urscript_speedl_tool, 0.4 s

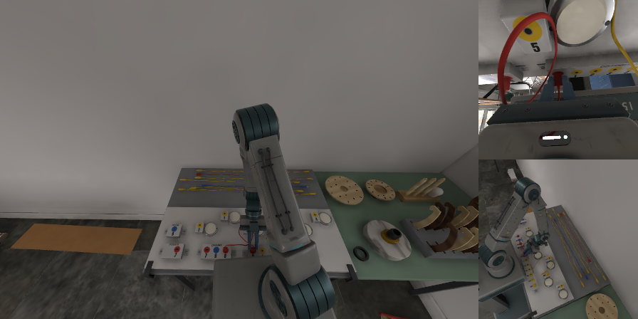R 57 721 232, -1 73 -68, 100 0 -1, 16. Base. Camera 785, 0 69 72, 100 0 0

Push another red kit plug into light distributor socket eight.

speedl(in_tool([-0.013, -0.001, -0.013, 0.00, 0.00, 0.00]), a=5)
rq_move(254)
set_base([0.000, 0.000, 0.000])
